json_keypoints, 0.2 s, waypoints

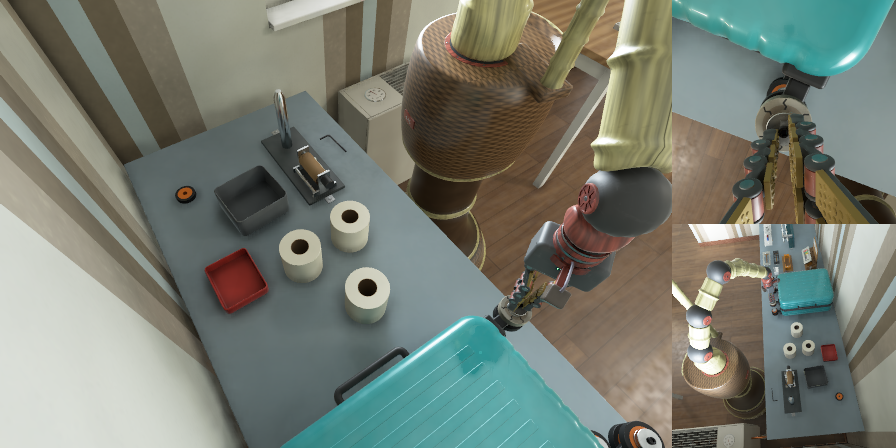R 273 595 218, 0 0 -100, 64 -77 0, 8. Base. Camera 652 736 828, -17 -54 -83, -95 32 -2
{"arm": {"points": [273.4, 595.1, 338.2, 263.8, 605.7, 218.2, 281.9, 583.9, 218.1]}, "base": [0.0, 0.0, 0.000]}

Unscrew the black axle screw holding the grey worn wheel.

{"arm": {"points": [275.5, 594.0, 337.2, 257.5, 606.5, 217.2, 292.2, 580.5, 217.1]}, "base": [0.1, -0.1, 0.000]}
